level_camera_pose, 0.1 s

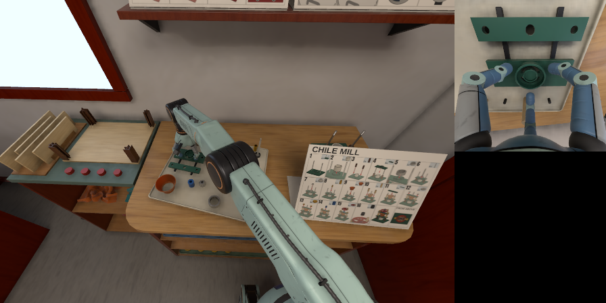R -178 663 535, -1 100 2, -72 -2 70, 68, tips 0 -42 147, 36 21 146, -36 21 147. Base. Camera 701, 0 77 63, 100 0 0
R455666384499600502428498570068t500500500i500500500m500500500 B500500500

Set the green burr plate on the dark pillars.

R455667384499600502428498570068
